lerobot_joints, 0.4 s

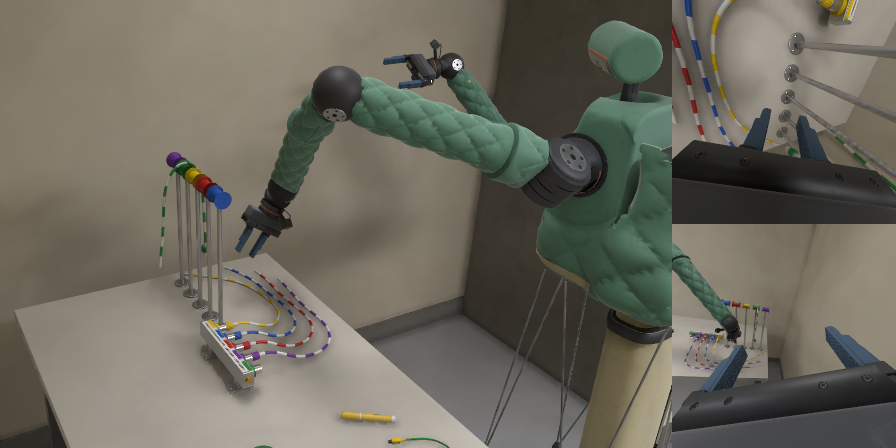R joints 53 19 -26 105 -96 57 -45, 826 35 1384, 29 95 -7, 87 -23 43, 110. L joints -51 127 13 101 71 -57 35, 732 663 969, 13 50 -85, 21 83 52, 37. Torso joints 773. Camera -729 1644 1855, 68 -61 -41, -65 -76 5
{"right_j1.pos": 53.3, "right_j2.pos": 19.0, "right_j3.pos": -26.1, "right_j4.pos": 105.3, "right_j5.pos": -96.4, "right_j6.pos": 57.3, "right_j7.pos": -44.8, "right_grip.pos": 100, "left_j1.pos": -51.4, "left_j2.pos": 126.8, "left_j3.pos": 12.9, "left_j4.pos": 101.3, "left_j5.pos": 71.5, "left_j6.pos": -56.8, "left_j7.pos": 35.2, "left_grip.pos": 33, "t1.pos": 773.0}

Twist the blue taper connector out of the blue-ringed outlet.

{"right_j1.pos": 53.3, "right_j2.pos": 19.0, "right_j3.pos": -26.2, "right_j4.pos": 105.2, "right_j5.pos": -96.4, "right_j6.pos": 57.3, "right_j7.pos": -44.8, "right_grip.pos": 100, "left_j1.pos": -49.5, "left_j2.pos": 127.3, "left_j3.pos": 9.2, "left_j4.pos": 104.0, "left_j5.pos": 74.8, "left_j6.pos": -58.0, "left_j7.pos": 17.6, "left_grip.pos": 33, "t1.pos": 773.0}
